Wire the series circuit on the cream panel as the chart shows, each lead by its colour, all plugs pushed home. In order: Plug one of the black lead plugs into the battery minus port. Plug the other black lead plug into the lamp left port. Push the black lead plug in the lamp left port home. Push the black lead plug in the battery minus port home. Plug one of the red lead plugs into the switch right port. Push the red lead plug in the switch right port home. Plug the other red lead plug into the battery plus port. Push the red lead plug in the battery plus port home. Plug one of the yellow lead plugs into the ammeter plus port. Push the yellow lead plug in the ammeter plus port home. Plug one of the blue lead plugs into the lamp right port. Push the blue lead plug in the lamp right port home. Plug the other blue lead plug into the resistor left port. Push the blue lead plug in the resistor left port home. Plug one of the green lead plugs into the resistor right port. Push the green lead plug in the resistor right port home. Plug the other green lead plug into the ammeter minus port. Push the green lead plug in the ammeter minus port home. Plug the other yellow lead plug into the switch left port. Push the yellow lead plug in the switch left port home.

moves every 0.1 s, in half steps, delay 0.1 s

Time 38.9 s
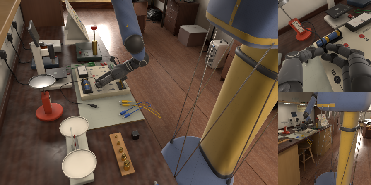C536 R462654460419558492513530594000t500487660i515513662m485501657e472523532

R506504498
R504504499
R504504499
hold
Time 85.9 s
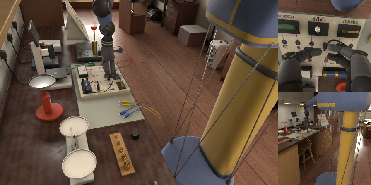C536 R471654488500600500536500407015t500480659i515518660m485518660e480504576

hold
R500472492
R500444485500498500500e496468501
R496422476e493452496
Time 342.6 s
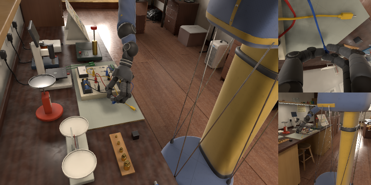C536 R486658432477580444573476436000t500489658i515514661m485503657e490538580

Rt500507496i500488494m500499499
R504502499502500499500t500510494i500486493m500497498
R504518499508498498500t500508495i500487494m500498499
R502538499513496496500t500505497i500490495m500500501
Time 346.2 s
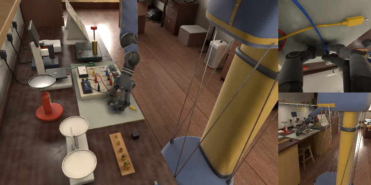C536 R486669432472580447564475428000t500490657i515515660m485502656e493547577

R501484498t500513492i500482491
R501472498t500512493i500483492
R502464499t500509495i500486494m500498500e491476507
R502456499t500506497i500489495m500501501
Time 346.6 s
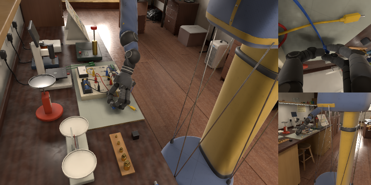C536 R485664432471579446565475428000t500490658i515514661m485502656e493545578

R501456498t500505497i500490495
R501468498
hold
hold
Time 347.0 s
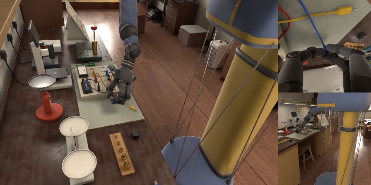C536 R485658432471579447565475428000t500489658i515514661m485503657e492541579

hold
R514482519504504501500
R526466541509510502500
R534454557510518499500
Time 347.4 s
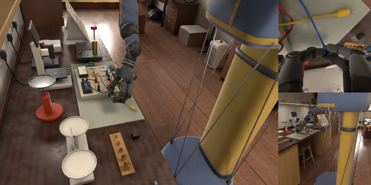C536 R488655436469581450562477425000t500489658i515514661m485503657e492540582

R538450564510524497500t500507496i500489494m500499499e508472537
R534452571507530496500t500509494i500487493m500497498e511470540
R532456576507536494500t500510493i500486492m500496497
R527468574507542494500t500512492i500485491m500495497e519498532
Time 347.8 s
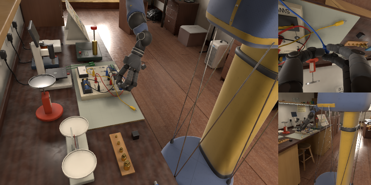C536 R494646451463584461545479413000t500490658i515514661m485502657e495535590

R519478567505546496500t500513491i500483490m500495496e517514518
R517484562505548496500t500514491m500494497
R512488551503542497500t500515491i500482490
R505490542503538497500
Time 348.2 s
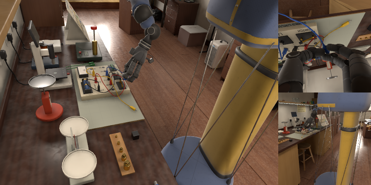C536 R497642465455586475516480403000t500490658i515514661m485501657e497537592

R507494540503536497500
R504492538504534499500
R502496537504528499500
R497496534504526501500
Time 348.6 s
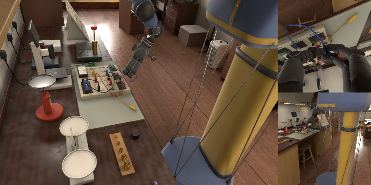C536 R498640473452586486494480402000t500490659i515514661m485501657e494540585

R498498532504524501500
R498498530502524499500i500481489m500494496e465474449
R500498529502524499500e446440438
R496496532504524499500e434414421
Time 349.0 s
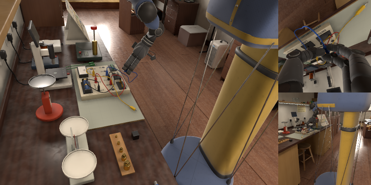C536 R497640480450586493478480405000t500490659i515514661m485501657e487535576

R491498544504532499500e432400413
R487500558504538499500e442400418
R485500564504542499500e458416437
R476504577504548499500e477438477
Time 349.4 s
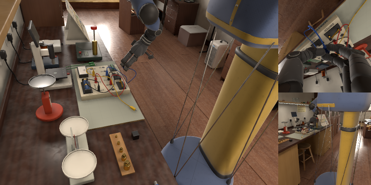C536 R495640491450586506456480412000t500490659i515514661m485501657e476516560

R466508588504552499500e498460521
R460512588502548499500e513474554
R461514575502536499500
R461516561502526501500t500513491
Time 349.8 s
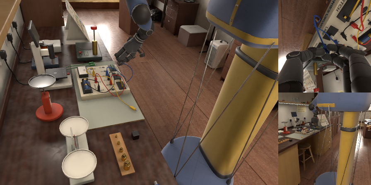C536 R487643509455586522430481431000t500490659i515514661m485501657e477510568

R459518549502520501500t500510494i500484491m500497498
R457520541502514501500t500507496i500486493m500499499
R460520536501508502500t500506497i500487493e523496554
R469522529501504502500t500508495i500486492m500498499
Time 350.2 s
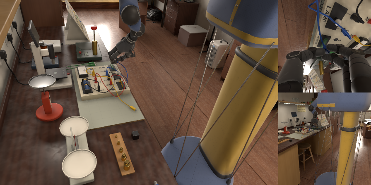C536 R478648519457586528423481439000t500490659i515514661m485502657e481510577

R477520521t500510494i500484491m500497498
R488512510t500512493i500483490m500495497
Rt500509494i500485491m500497498
Rt500506497i500488493m500500499
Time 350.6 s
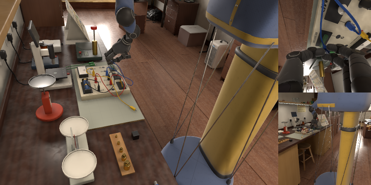C536 R474652522457586528423481439000t500490659i515514661m485501657e483511580

hold
hold
Rm500499500
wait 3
R505508496t500505497i500489494
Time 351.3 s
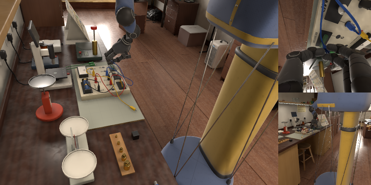C536 R474651522457586528423481439000t500490659i515514661m485502657e483511581

R508518498t500503498i500490494m500501500
R506516498t500502499i500491495m500502501
R501508498t500502499
R501504498t500502499i500492496m500502501
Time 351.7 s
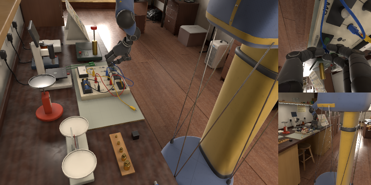C536 R475655522457586528423481439000t500489659i515514661m485503658e483513580

R502504499
R500504500
R500504500
R502504499
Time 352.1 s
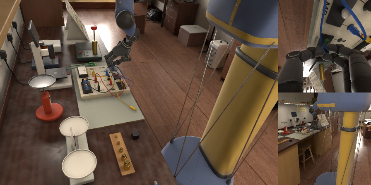C536 R474656522457586528423481439000t500488659i515513661m485504658e483514581

R502504499
hold
hold
Ri500494497m500502502
Rt500502499i500494498m500503502
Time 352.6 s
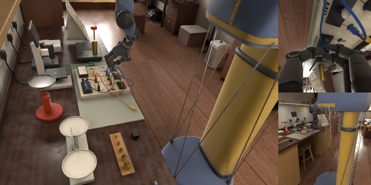C536 R474656522457586528423481439000t500488659i515513661m485503657e484514581

Ri500495498
Rm500503503
Ri500495499
Rm500504503
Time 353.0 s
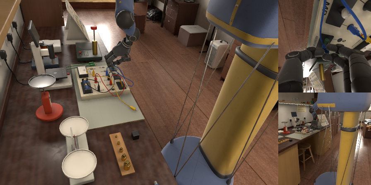C536 R474656522457586528423481439000t500488659i515513660m485503657e484514581

hold
hold
R502500499t500504499i500493498m500502502
R502494499500498500500t500508496i500490496m500499500
R500484500499488496500e526494549
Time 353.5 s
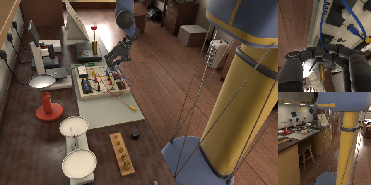C536 R474656522457586527423481439000t500488659i515514661m485504658e484513582

R498474501496478493500t500507496e550490592
R494476502493470490500
R490486501492464486500i500489494m500499499
R485490498491458484500t500508496m500498499
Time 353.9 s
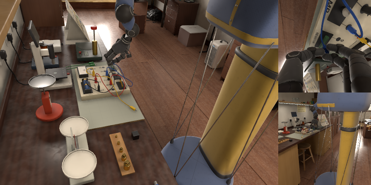C536 R473653523459589518433484428000t500489659i515514662m485503658e493510599

R482494495490452480500t500508495i500488494
R480496495492446477500i500488493e567488583
R479500498493442475500t500508495m500498499
R482506501496444476500t500509495i500487493m500497499
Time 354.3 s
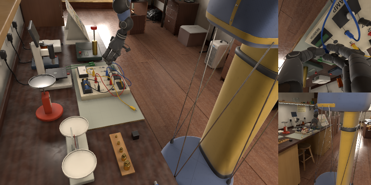C536 R470653522470595502459489409000t500489659i515514662m485503657e504506613

R484512496497456482500
R491518496500470485500t500510494i500486492m500497498
R498522499500484492500
R502518499t500508495i500489494
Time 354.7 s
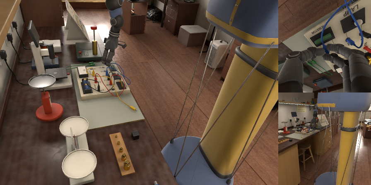C536 R467657522483598495485492402000t500490659i515514662m485502657e503506612

R504510499t500502499i500497499m500499500
R501500498t500499500i500501500m500501500
Rt500497500i500502500m500503500
Rt500496500i500503500m500504500
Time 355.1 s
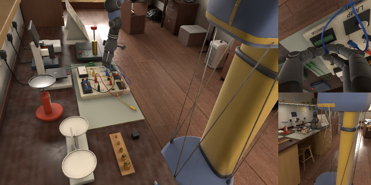C536 R467659522484598494485492401000t500488659i515515662m485503658e503507612

Rt500496499i500504499m500506500
Rt500494500i500505499m500511502
Rt500496500i500501499m500510502
Rt500498500i500499499m500508502
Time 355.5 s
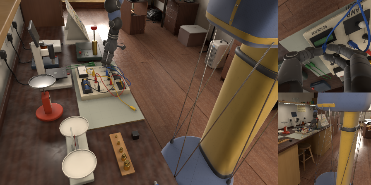C536 R467659522484598494485492401010t500483659i515519661m485511658e503507612

Ri500498499
Ri500498499
R502500499
R502502499
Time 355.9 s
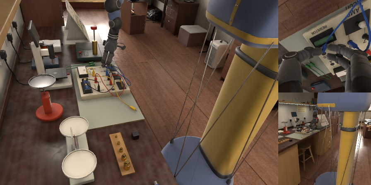C536 R467659522484598494485492401013t500482659i515517660m485517660e503507612

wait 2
Rt500499500i500501500m500501500
R503498497t500498500m500502500
hold
R501500498501502510500i500501500
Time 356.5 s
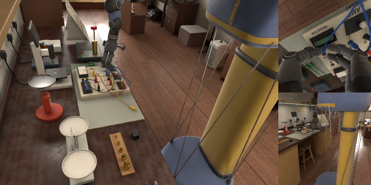C536 R467660522484598494485492401015t500480659i515518660m485518660e503507612

R500504500499506525500e520512521
R502506501497506528500
R502504501t500502500i500499500m500499500
Rt500505500i500495500m500495500
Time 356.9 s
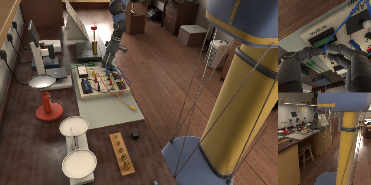C536 R466661522470595494484489402016t500480659i515518660m485518660e506509615

Rt500505500
Rt500504500m500495500
Rt500498500i500501501m500495500
Rm500495500
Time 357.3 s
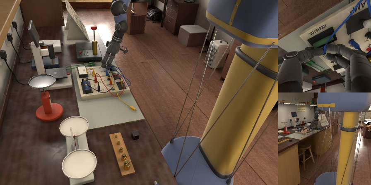C536 R466661522470595494484488402007t500485659i515515659m485513660e506510615

Rm500495500
Rt500501500m500501500
Rt500506498i500496499m500498498
R504498499t500504499i500498500m500499499
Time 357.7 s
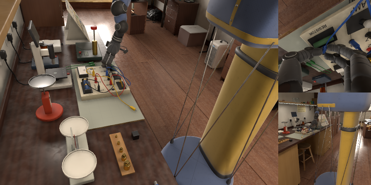C536 R466661522470595494484488402007t500483658i515516659m485510660e506510615

R504494499i500497500
R501486498t500503498m500497499
R498476494i500497499
R498476494t500503499i500497499m500498499
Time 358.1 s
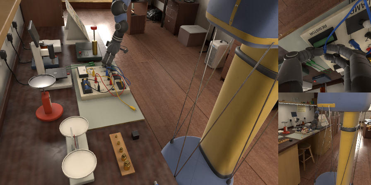C536 R466659522470595494484488402002t500486657i515514659m485508659e507509615

Rt500503499i500497499m500498499
Rt500504499i500496499
Rt500504498i500495498m500497499
Rt500505498i500494498
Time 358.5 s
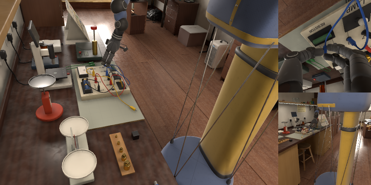C536 R466657522470595494484488402001t500487658i515515660m485506658e507508616

R500492494500504492500i500493497m500497499
R501484487500508479500t500506497i500492496
R498478484499510467500t500506497i500491496m500498500
R496480487498512457500t500507496m500498499e463478463
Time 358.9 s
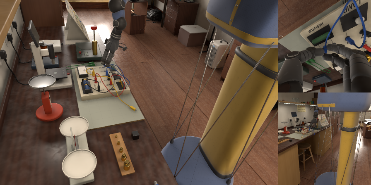C536 R466656520478597494479490403000t500488658i515515660m485503657e503506612

R495484491497512453500i500490495m500497499e462480459
R495486491495512452500t500508496i500489495
R497486490493514452500t500508495i500488494m500497499
R497486490493514452500t500509495m500497499
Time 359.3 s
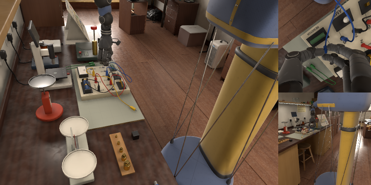C536 R466653518509599491468495405000t500488658i515515661m485502657e497504604

R497490490491512453500i500487493
R497492490489512453500t500510494m500497498
R497494490489514453500t500511494i500486493m500496498
R499496490487514454500
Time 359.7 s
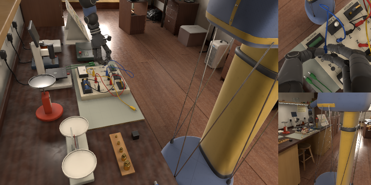C536 R466651516540590482458501409000t500488658i515515661m485501657e491508596

R498500486485512454500t500511493i500485492m500496498e466538429
R500504485484512457500t500512493i500484491m500495497e464544421
R500510485486512464500
R501516489491508475500t500513492i500483491m500494497
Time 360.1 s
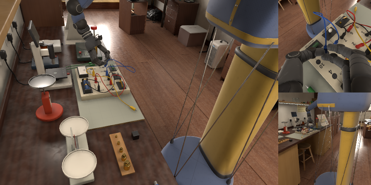C536 R466652513563571469450505413000t500489659i515515661m485501657e485516583

R502514493494504487500i500482490
Rt500512493i500483491m500495497
R504500499t500508495i500486493m500498499
R504498499t500507496i500487493m500499499
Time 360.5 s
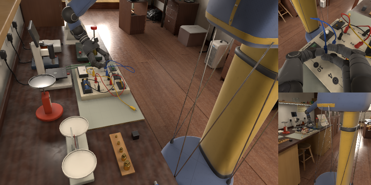C536 R465654512567564464448506415000t500489659i515515662m485500657e484519579

hold
hold
hold
R504498501
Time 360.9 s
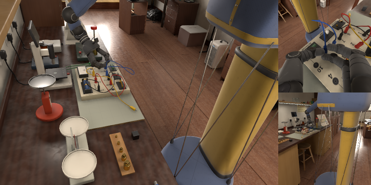C536 R466654512567565464448507415000t500489659i515515662m485501658e484520578

R507496502
R507498502
R504502499
R501504498
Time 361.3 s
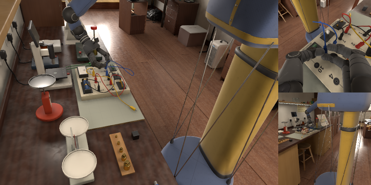C536 R466654512567565464448507415000t500489659i515515662m485501658e484520579

R501504498
R502502499
R502500501
R500500500t500508495i500487493
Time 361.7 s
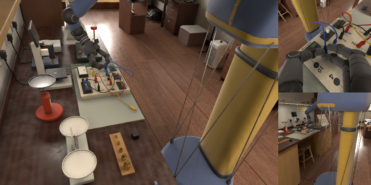C536 R466656512567564464448507415000t500489659i515515662m485501658e484520578

R500502500t500510494i500485492m500497498
R500502500t500511493i500484491m500495497
R497502503t500513491i500483490m500494496
R495502504501500502500t500515490i500482489m500493495
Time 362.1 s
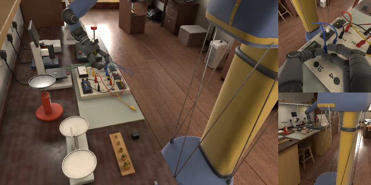C536 R465656512567564464448506415000t500489659i515515661m485500658e483521577

R495502504501500504500t500516489i500481488m500493495
R499504502503502503500
R502504499503502503500i500480488m500493495
R504502499
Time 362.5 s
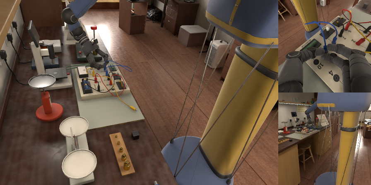C536 R464657513566566464448507415000t500489659i515515661m485500657e484521578

hold
R503500497
hold
Rt500512492i500484491m500494496
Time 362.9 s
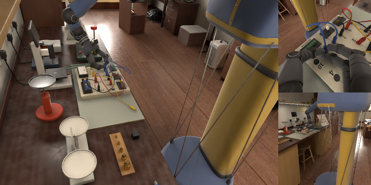C536 R464657513566566464447506415000t500489659i515515661m485500657e484521578

Rt500504498i500494498m500498499
Rt500499500i500501500m500501500
Rt500498500i500502500m500502500
Rt500496500i500504500m500504500
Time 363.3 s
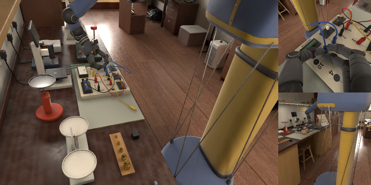C536 R464657513566566464447506415000t500488660i515515661m485501658e484521578

Rt500495500i500505500m500504500
Rt500494499i500507499m500514501
Ri500503499m500514502
Ri500499499
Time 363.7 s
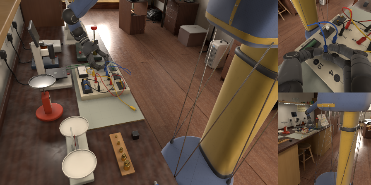C536 R464657513566566464447506415011t500482659i515521661m485509658e484521578

Ri500496500
R504496499501500504500m500502501
R506492498510500522500
R505484496522498542500e533456580
